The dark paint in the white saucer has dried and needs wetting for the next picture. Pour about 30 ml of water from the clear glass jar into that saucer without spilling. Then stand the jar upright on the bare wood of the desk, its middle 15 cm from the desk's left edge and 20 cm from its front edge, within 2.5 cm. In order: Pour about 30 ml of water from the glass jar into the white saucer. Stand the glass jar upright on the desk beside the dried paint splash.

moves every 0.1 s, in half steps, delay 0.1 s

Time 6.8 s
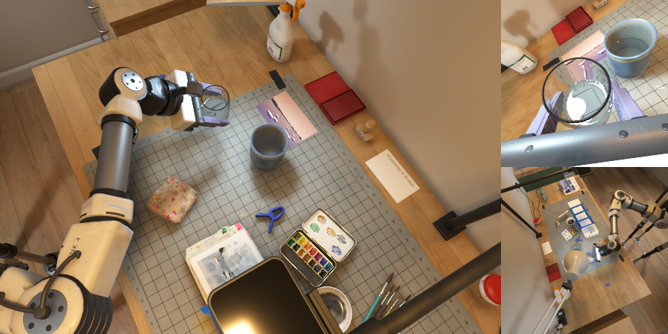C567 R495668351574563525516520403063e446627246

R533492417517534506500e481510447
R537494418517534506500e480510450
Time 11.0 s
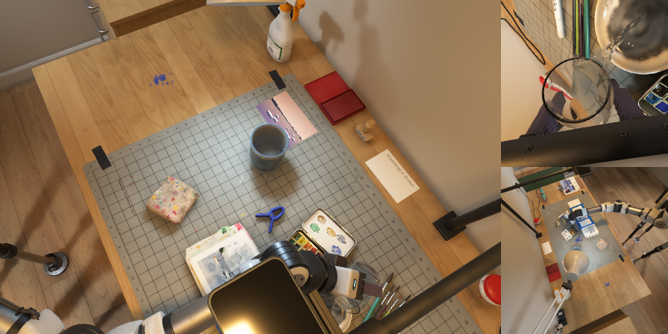C567 R566685261577563489441576527063e438660232

R500498498506504499500
R500498498506504499500
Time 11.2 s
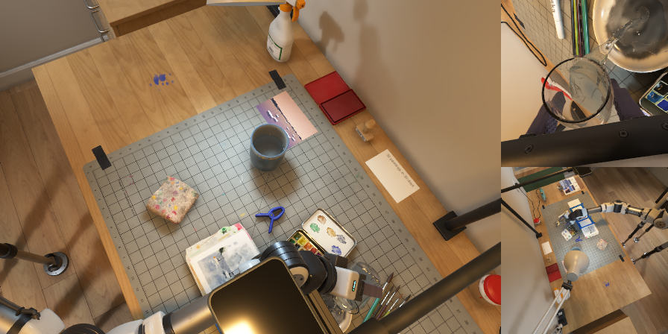C567 R566684260577563490442576530063e438660232

R500500500504504499500
hold
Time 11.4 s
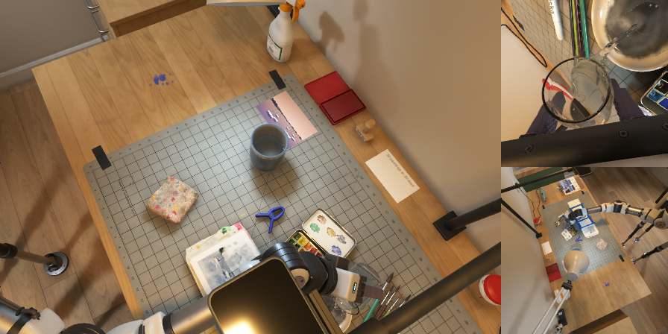C567 R566685260577563490443576532063e438661233

R500500502498498502500
R496498507477482503500
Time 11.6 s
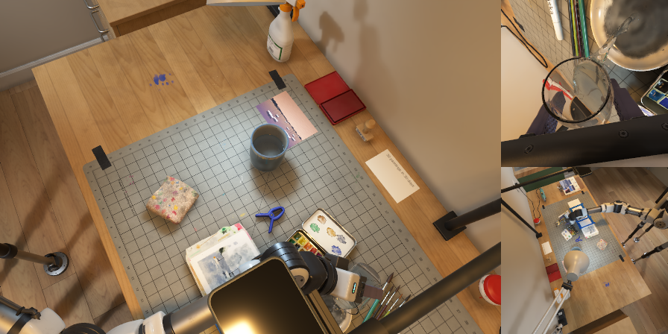C567 R566685261577563490442576531063e438660233

R491498512456466504500
R487498511447456507500e498468483
